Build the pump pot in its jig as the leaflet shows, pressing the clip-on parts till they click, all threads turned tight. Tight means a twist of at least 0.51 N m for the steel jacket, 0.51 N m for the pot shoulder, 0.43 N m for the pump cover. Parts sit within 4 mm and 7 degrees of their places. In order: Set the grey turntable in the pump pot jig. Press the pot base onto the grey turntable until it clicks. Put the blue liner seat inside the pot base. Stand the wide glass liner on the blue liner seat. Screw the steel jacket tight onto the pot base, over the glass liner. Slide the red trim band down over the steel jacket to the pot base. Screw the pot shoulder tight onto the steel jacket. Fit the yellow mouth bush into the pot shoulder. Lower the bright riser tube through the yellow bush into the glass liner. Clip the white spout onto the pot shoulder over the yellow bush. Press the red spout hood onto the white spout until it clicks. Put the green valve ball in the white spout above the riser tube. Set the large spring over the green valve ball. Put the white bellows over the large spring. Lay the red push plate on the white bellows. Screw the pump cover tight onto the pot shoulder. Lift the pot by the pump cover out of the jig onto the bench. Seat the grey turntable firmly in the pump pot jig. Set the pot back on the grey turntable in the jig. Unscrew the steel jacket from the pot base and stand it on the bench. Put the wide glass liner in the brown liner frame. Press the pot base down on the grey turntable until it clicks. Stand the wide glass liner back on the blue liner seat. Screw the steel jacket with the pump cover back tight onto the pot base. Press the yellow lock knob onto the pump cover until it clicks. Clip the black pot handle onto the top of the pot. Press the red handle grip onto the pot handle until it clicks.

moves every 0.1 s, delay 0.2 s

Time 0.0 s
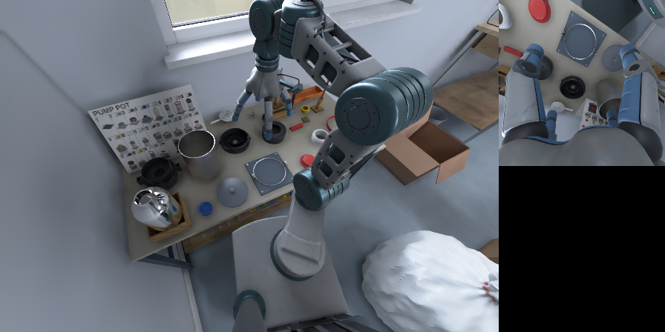C557 R512601366500600500401500486160t500407658i593500658m500593658r407500658e551546306

hold
R500497500
R500490500e500491500
R500482500e500482500
R500477500e500478500
R500478500e500479500
R500483500e500480500
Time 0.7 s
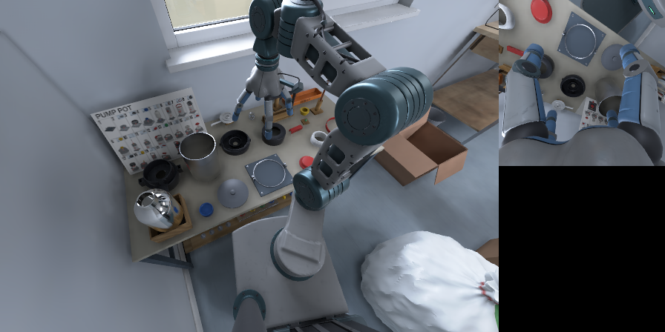C557 R512600366500600500401500486160t500407658i593500658m500593658r407500658e551546306

Re500488500
hold
hold
hold
hold
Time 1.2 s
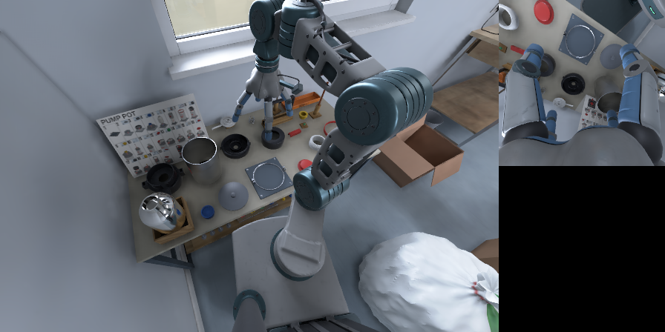C557 R512602366500600500401500486160t500407658i593500658m500593658r407500658e551546306

R496507496t500504500i496500500m500496500r504500500
R493515493t500512500i488500500m500488500r512500500
R490520490
R486529486t500511500i489500500m500489500r511500500
R482539482t500511499i490500499m500490499r510500499
R480545480t500511500i489500500m500489500r511500500
